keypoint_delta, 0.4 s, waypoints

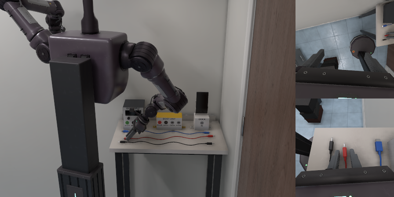R -124 858 1652, -64 77 -3, -4 1 100, 27. L -513 422 1790, 0 100 0, 94 0 -35, 110. Base. Camera 874, -1 35 94, 100 1 0

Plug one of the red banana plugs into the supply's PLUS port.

R500500500498500527501499474 L500500500500500500500500500 B500500500
